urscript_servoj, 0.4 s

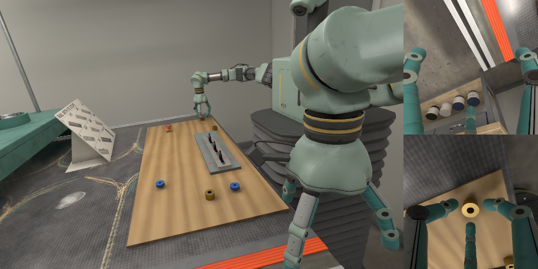R joints 118 94 -119 80 -126 108 6, 313 -677 42, 0 0 -100, -59 80 0, 45, tips 0 -31 146, 26 15 146, -27 15 146. L joints -4 112 7 115 -100 100 -96, 344 462 176, 0 0 -100, 0 -100 0, 142, tips 0 82 147, 71 -41 147, -71 -41 147. Torso joints 324. Base. Camera 530 668 436, -14 -92 -36, -98 19 -12
servoj([2.0596, 1.6429, -2.0733, 1.4007, -2.2008, 1.8779, 0.1023]) # right
rq_move(174) # right
set_thumb([0.000, -0.031, 0.146]) # right
set_index([0.026, 0.015, 0.146]) # right
set_middle([-0.027, 0.015, 0.146]) # right
servoj([-0.0663, 1.9478, 0.1174, 1.9994, -1.7532, 1.7521, -1.6678]) # left
rq_move(0) # left
set_thumb([0.000, 0.082, 0.147]) # left
set_index([0.071, -0.041, 0.147]) # left
set_middle([-0.071, -0.041, 0.147]) # left
set_torso([0.324])
set_base([0.000, 0.000, 0.0000])

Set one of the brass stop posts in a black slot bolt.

servoj([2.0379, 1.6418, -2.1017, 1.4007, -2.1563, 1.8075, 0.1376]) # right
rq_move(191) # right
set_thumb([0.000, -0.025, 0.146]) # right
set_index([0.021, 0.013, 0.146]) # right
set_middle([-0.021, 0.012, 0.146]) # right
